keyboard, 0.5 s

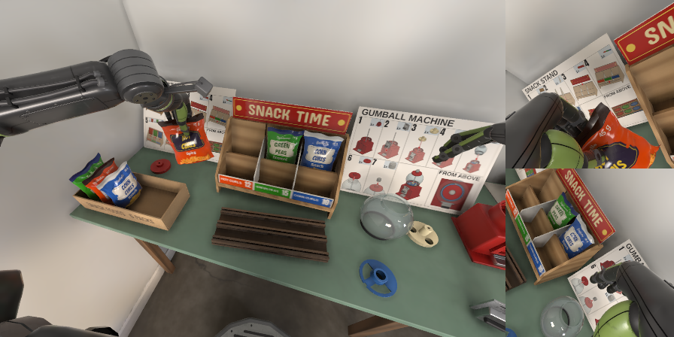R 374 245 219, -1 100 0, -31 0 95, 96, tips 15 -12 123, 21 106 124, 4 106 125, -13 107 122, -28 104 102. L -181 302 456, -2 99 12, 4 12 -99, 5, tips 17 -35 126, 21 -56 125, 4 -54 124, -12 -58 122, -27 -62 109. Base. Head 9 45. Camera 582, 0 71 70, 100 0 0

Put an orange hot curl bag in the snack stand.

L> d73 r14 w15 e20 x5
